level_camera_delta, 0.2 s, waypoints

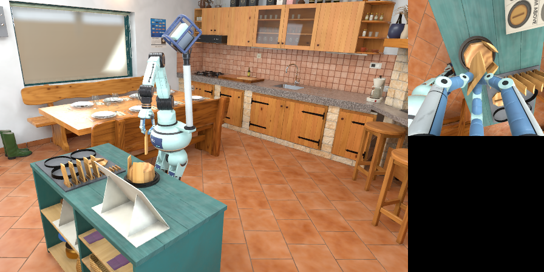R -335 577 1649, -2 99 -12, -100 -3 -7, 5, tips 0 -14 147, 6 6 144, -6 6 144. Base. Camera 897, 1 34 94, 100 -3 0

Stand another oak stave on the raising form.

R541500491510510495495t500516491i490490492m511490492 B500500500
